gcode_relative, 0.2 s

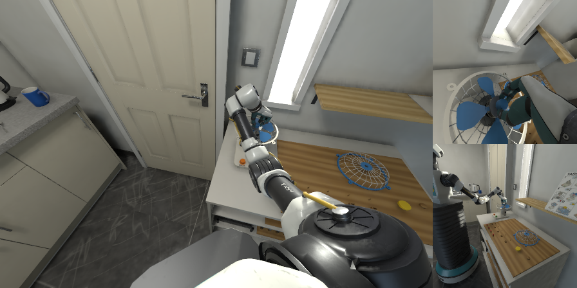R 520 -494 187, 0 0 -100, -1 -100 0, 19, tips 14 29 124, 24 63 125, 5 62 124, -10 43 56, -22 42 51. Base. Head -26 47. Camera 72 -38 705, 60 -30 -74, -44 -90 1

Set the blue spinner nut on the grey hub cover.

G91 G1 X-0.1 Y-0.5 Z-0.2 A-0.5 B-0.1 C-18.1 S3.7
M100 (thumb) 1.1 0.3 -0.9
M100 (middle) 1.0 0.5 1.2
